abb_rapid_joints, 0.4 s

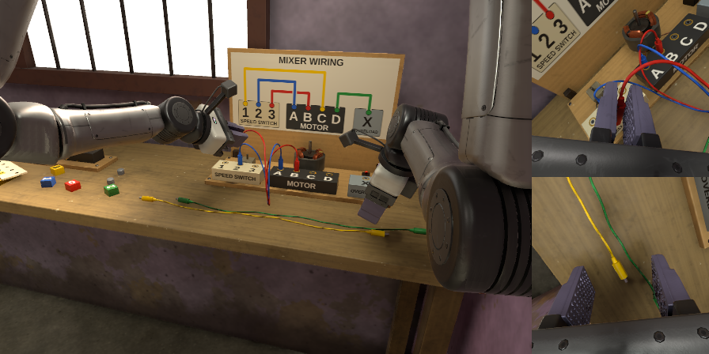R joints -24 9 -13 117 15 -76 109, 266 -147 72, 20 28 -94, 98 -12 18, 60. L joints -36 10 -8 119 34 -18 111, 306 170 148, 85 -34 -39, -51 -67 -53, 11. Torso joints 552. Base. Camera -390 -216 421, 82 37 -43, 42 -91 0
T_ROB_R: MoveAbsJ [-24.0,8.6,-13.2,116.7,15.4,-75.5,109.2], vmax, fine, tool0;
T_ROB_R: g_MoveTo 60.5;
T_ROB_L: MoveAbsJ [-36.2,9.8,-8.2,119.1,33.9,-17.7,110.9], vmax, fine, tool0;
T_ROB_L: g_MoveTo 10.6;
Set_torso [551.6];
Set_base [0.0,0.0,0.0];

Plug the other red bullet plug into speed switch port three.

T_ROB_R: MoveAbsJ [-24.1,8.6,-13.2,116.6,15.4,-75.5,109.2], vmax, fine, tool0;
T_ROB_L: MoveAbsJ [-25.3,10.5,-16.6,102.4,47.9,11.0,120.9], vmax, fine, tool0;
T_ROB_L: g_MoveTo 0.4;
Set_base [0.0,0.1,0.0];
